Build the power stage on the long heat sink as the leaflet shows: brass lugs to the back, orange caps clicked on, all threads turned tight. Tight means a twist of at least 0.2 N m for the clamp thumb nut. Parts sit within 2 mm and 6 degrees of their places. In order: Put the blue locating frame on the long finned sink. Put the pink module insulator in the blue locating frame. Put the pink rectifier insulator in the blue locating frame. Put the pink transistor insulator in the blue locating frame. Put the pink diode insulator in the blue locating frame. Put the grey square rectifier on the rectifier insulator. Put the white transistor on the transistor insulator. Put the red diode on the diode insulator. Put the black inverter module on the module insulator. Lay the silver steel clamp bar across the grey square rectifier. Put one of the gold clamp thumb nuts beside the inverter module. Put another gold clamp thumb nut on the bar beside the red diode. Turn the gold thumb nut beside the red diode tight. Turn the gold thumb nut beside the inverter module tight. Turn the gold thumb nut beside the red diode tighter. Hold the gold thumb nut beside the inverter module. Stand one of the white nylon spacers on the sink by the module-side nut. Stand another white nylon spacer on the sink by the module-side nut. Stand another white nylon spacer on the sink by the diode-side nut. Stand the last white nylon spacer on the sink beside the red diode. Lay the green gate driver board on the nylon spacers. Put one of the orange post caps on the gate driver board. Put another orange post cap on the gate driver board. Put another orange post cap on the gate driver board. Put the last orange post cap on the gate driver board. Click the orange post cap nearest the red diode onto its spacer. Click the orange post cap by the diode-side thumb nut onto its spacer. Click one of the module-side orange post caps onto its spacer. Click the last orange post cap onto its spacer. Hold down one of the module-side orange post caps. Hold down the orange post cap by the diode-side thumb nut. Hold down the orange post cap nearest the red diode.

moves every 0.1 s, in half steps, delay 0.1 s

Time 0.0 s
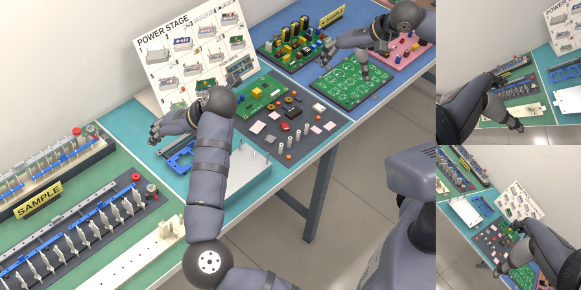C548 R582742532500600500412500548096t515488623i521606624m504606625r487607622l472604602e678716502 L480746470500600500588500452096t515512623i521394624m504394625r487393622l472396602e497730384

hold
B502500495
B508500482
B516499464
R499502504 L499502506 B523499448
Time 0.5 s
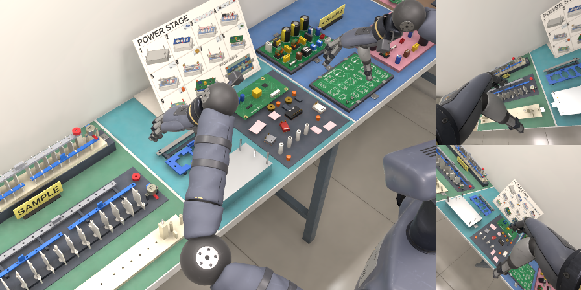C548 R587741534500600500415500553096t515488623i521606624m504606625r487607622l472604602e681716500 L482745477500600500585500447096t515512623i521394624m504394625r487393622l472396602e494730391

R501504506 B528498439
L501502506 B530498434
B530498434
B527499441
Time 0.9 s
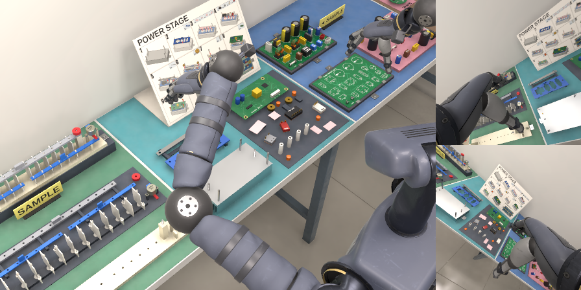C548 R604742544500600500426500568096t515488623i521606624m504606625r487607622l472604602e690716492 L490746509500600500574500432096t515512623i521394624m504394625r487393622l472396602e486730421

B522499452
R500498498 B515499466
R500498498 L499498496 B507500483
R499498496 L499496494
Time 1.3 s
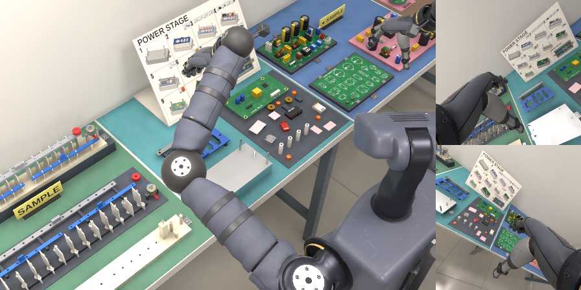C548 R614742549500600500434500575096t515488623i521606624m504606625r487607622l472604602e694716487 L497746525500600500566500425096t515512623i521394624m504394625r487393622l472396602e483730438

L498496492
hold
R498500500
hold
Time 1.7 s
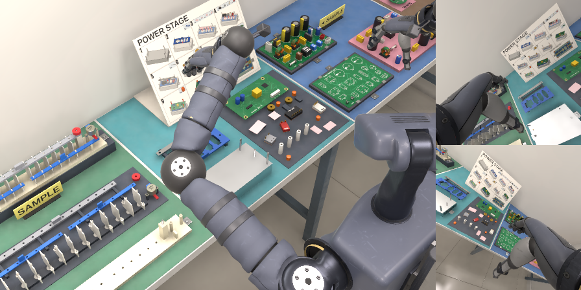C548 R614742548500600500434500575096t515488623i521606624m504606625r487607622l472604602e694716487 L497746524500600500566500425096t515512623i521394624m504394625r487393622l472396602e483730438

hold
L500500498
hold
hold
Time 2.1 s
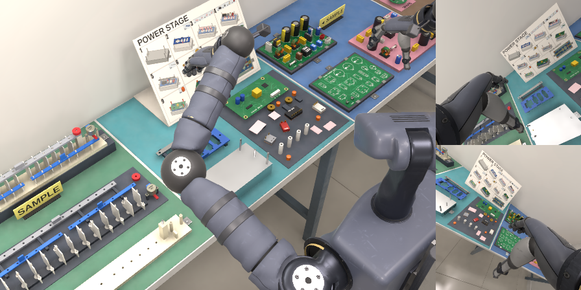C548 R614742548500600500434500575096t515488623i521606624m504606625r487607622l472604602e694716487 L497746524500600500566500425096t515512623i521394624m504394625r487393622l472396602e483730438

hold
hold
Ri498500500m500487500r500495501
Ri496500500m500461491r500472499l501485506
Ri495500500m501444468r501440477l505454502
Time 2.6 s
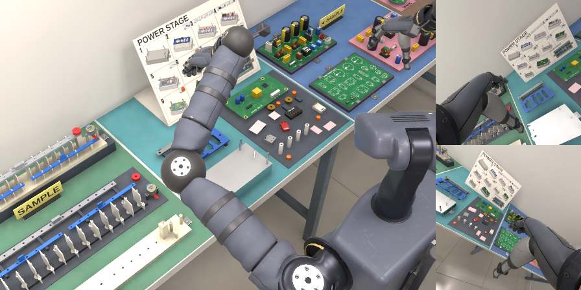C548 R614742548500600500434500575096t515488623i520606624m504598625r487603622l472604602e694716487 L497746524500600500566500425096t515512623i521394624m504394625r487393622l472396602e483731438

Rm502454454r502441452l507437477
Ri498500500m502477460r505466447l506453454
Rm501494479r503492468l504481457
Rr500500492l500499479
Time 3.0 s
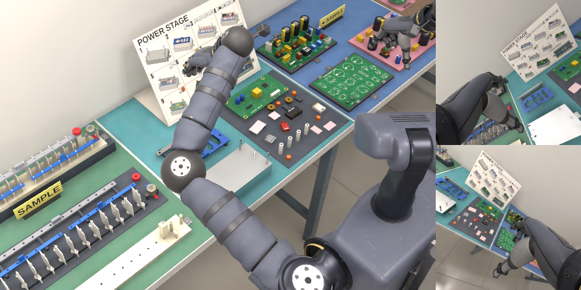C548 R614742548500600500434500575071t515488623i516604624m506544578r490539572l478537573e694716487 L497746524500600500566500425096t515512623i521394624m504394625r487393622l472396602e483730438

Rr500500498l501500496
Rm500500499r499501498l501501498 L494500493
L482500478
Rl500500498 L465500457
